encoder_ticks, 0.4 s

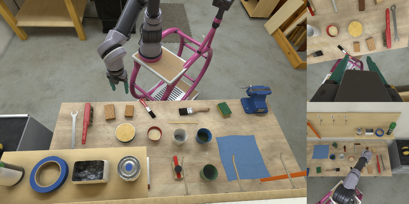R joints -49 16 -30 104 -12 74 -33, 679 114 332, -1 0 -100, 48 -88 0, 56. Camera 940 525 1010, -41 -31 -86, -67 74 5
1485,2228,1704,3232,1917,2889,1670,56

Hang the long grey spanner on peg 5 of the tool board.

1618,2344,1732,3153,1983,2851,1498,53
